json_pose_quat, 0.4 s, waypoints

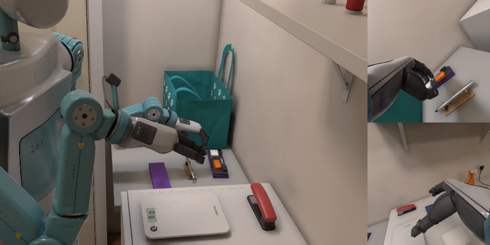R 469 -46 1098, 24 72 -65, 96 -29 4, 96, tips 15 -12 123, 21 106 124, 4 106 125. L 435 492 791, 26 18 -95, -88 -35 -31, 31, tips 15 -24 124, 24 -70 126, 6 -69 125. Base. Camera 618 -782 1530, -16 88 -44, 98 21 7
{"right": {"position": [0.469, -0.046, 1.098], "rotation": [0.235, -0.724, -0.549, -0.344], "gripper": 0.096, "thumb": [0.015, -0.012, 0.123], "index": [0.021, 0.106, 0.124], "middle": [0.004, 0.106, 0.125]}, "left": {"position": [0.435, 0.492, 0.791], "rotation": [0.150, -0.819, 0.550, -0.058], "gripper": 0.031, "thumb": [0.015, -0.024, 0.124], "index": [0.024, -0.070, 0.126], "middle": [0.006, -0.069, 0.125]}, "base": [0.000, 0.000, 0.000]}

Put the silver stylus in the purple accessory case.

{"right": {"position": [0.470, -0.046, 1.097]}, "left": {"position": [0.402, 0.475, 0.778], "rotation": [0.157, -0.820, 0.545, -0.076]}}
